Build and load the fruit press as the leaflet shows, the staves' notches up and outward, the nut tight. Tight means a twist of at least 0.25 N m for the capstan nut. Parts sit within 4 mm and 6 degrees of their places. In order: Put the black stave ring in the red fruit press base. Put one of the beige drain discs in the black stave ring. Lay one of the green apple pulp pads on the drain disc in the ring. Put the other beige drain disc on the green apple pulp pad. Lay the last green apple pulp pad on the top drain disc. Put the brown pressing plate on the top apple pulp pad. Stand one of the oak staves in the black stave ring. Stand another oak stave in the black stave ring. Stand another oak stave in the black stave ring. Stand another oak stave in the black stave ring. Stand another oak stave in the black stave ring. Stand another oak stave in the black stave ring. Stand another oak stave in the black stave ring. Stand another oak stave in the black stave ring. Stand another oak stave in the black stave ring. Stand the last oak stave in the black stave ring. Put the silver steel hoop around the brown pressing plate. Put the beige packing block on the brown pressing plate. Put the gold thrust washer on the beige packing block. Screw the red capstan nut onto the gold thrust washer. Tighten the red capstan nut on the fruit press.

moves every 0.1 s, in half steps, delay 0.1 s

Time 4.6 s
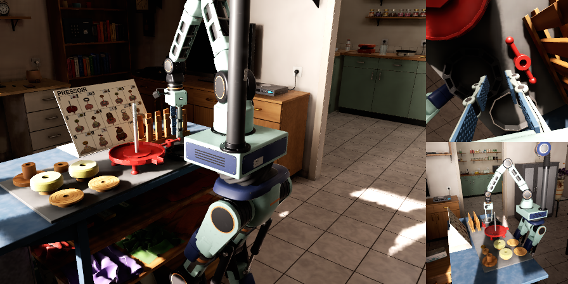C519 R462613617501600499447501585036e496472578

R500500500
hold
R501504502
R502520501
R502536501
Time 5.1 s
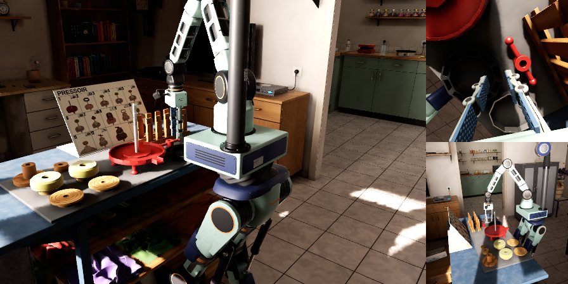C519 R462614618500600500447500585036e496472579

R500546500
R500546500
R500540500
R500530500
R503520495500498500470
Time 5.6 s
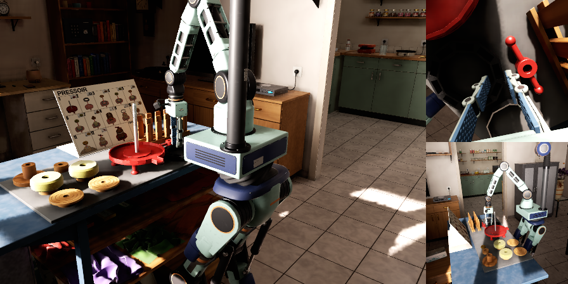C519 R461624618500600500447499585036e491478586

R503512497
R504502499500500500500
hold
hold
hold
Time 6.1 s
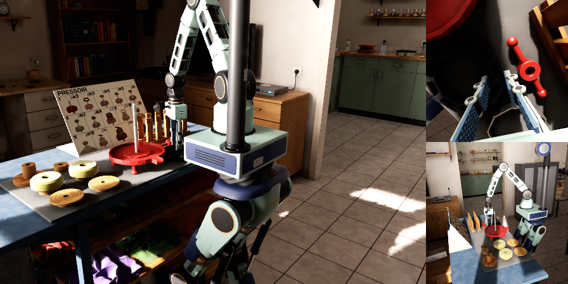C519 R461627618499600500448500585030e490479587

hold
R504500501
hold
hold
hold
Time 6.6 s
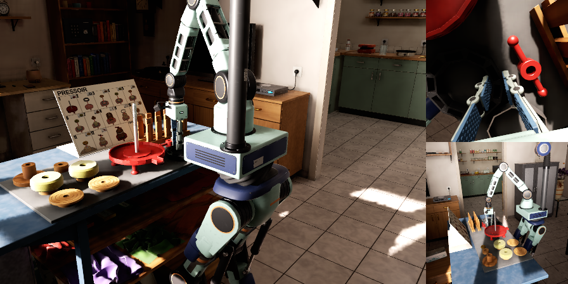C519 R462627618500600500447500585025e490479587

R501500502500500500511
hold
hold
hold
R500496500
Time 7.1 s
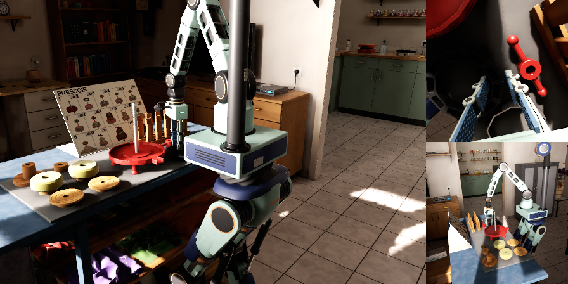C519 R462627618500600500447500585036e491479587

R500482500
R499466498
R499456498
R500452500
R500456500
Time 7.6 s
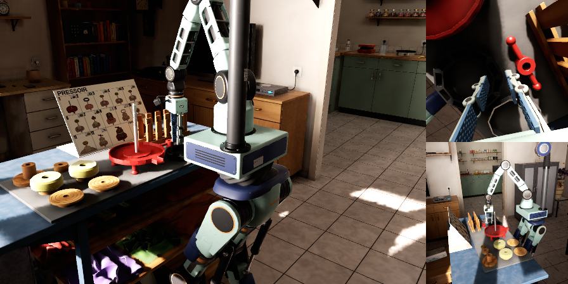C519 R462619618500600500447500585036e493475583

R500466500
R500482500
hold
hold
hold
R494496493500484500500
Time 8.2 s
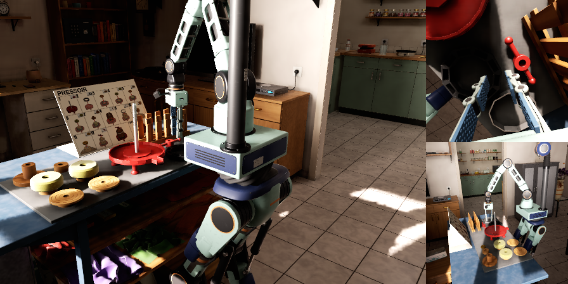C519 R462613618500600500447500585036e497472579

R488496487500468500500
R486518485499468498500
R486546487499472498500
R492554494500484500500
R499546498
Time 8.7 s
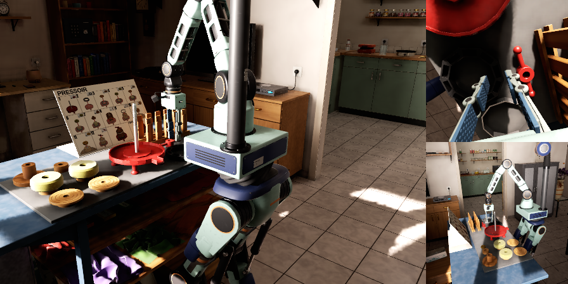C519 R459617615501600500429501571036e494474582

R500538500
R500532500
R500520500
hold
hold
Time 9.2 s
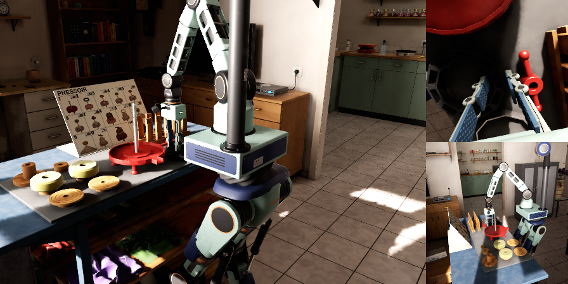C519 R459627615500600500428500569036e490479587

R500498500500500500470
hold
hold
hold
hold
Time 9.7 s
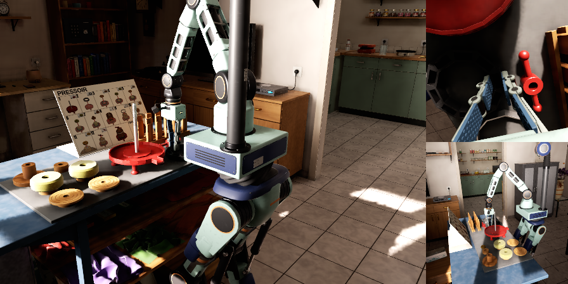C519 R459627615500600500428500569021e490479587

hold
hold
hold
R500478500
R500452500
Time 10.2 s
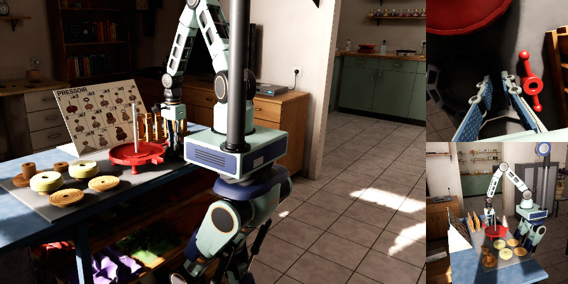C519 R459627615500600500428500569020e490479587

R502428499
R500410500
R498392499499498498500
R495382495499496498500
R486376487498492501500
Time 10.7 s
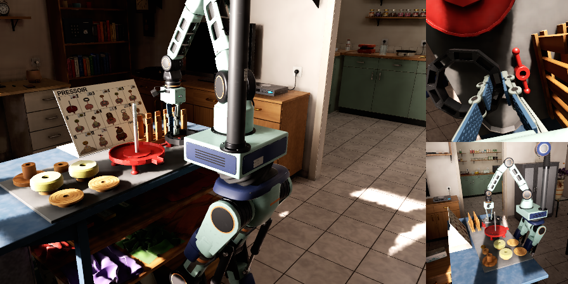C519 R459606615500600500428500569020e499469575

R473380476498484499500
R457390464497474497500
R442404451497466497500
R429420440498460499500
R418434432497454497500
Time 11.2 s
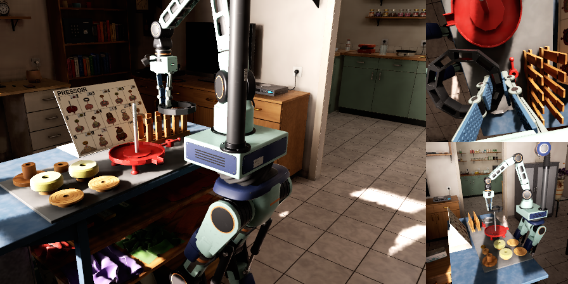C519 R450575607501600500416501554020e505461556

R413446426497448497500
R410458422499446496500
R409470420499448496500
R410484422499448496500
R418510430497452497500
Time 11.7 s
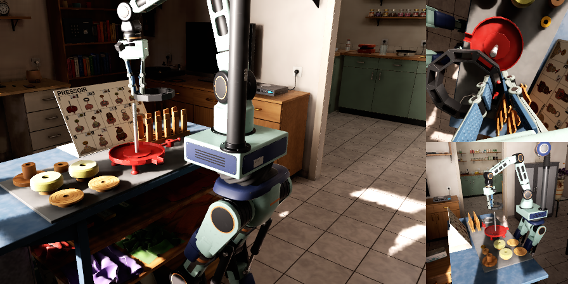C519 R426561586505600501400505508020e499461555

R431538439498460499500
R453566461500472500500
R476586479500486500500
R492596492
R498598501500500500500
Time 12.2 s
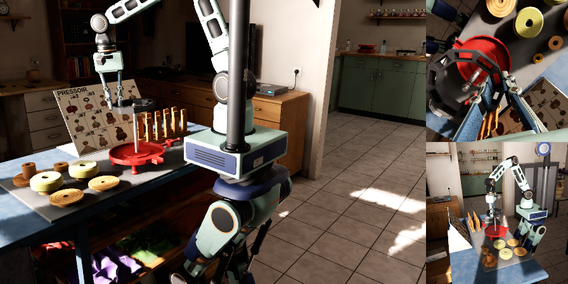C519 R410574572507600502403507476020e485468562

R501594502
R502596501
R502594501
R500588500
R500568500
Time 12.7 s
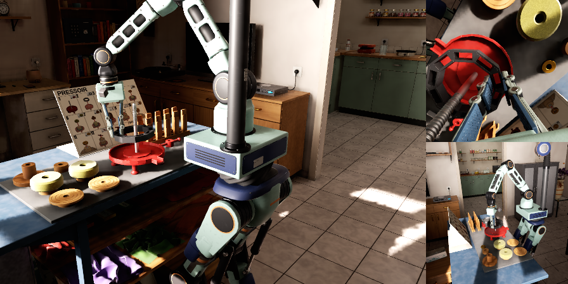C519 R410601572507600501403507476020e474477570

R502548499
R502524499
R500506500
hold
hold
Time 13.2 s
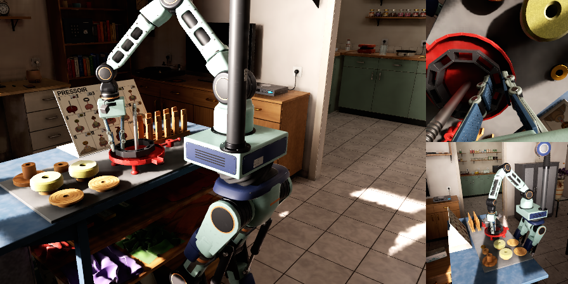C519 R410613572506600502403506476020e469482572

R503506503
R505512505499498498500
R507508504
R507502502
R504498501501500502500
R504500501499500504500
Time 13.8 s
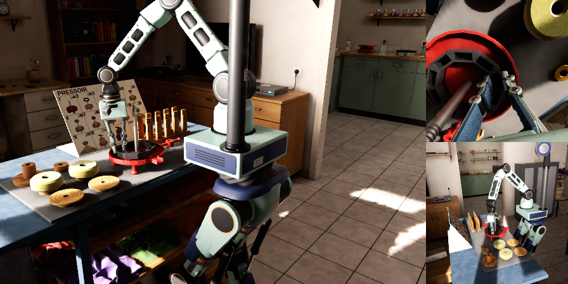C519 R411615573507600501403507475020e468482573

R504500501499500504500
R502500501499500504500
R502500501499500504500
R502500501
R501500502500500500500
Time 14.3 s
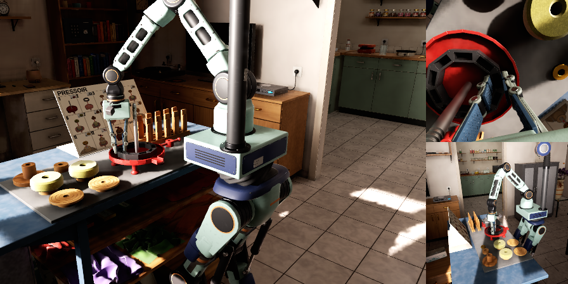C519 R412615573500600500403500475020e471481574

hold
hold
hold
R502500499500500500514
hold
hold
